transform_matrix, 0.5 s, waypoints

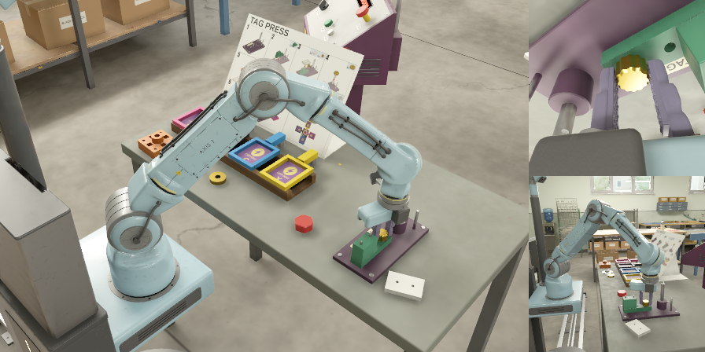R 478 -378 48, 0 1 -100, -94 33 1, 25. Base. Camera -394 -836 952, 56 55 -62, 70 -72 0
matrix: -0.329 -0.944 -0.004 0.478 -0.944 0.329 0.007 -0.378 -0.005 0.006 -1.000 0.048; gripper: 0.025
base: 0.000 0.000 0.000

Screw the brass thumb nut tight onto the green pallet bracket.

matrix: -0.718 -0.696 -0.005 0.475 -0.696 0.718 0.003 -0.383 0.001 0.006 -1.000 0.048; gripper: 0.040
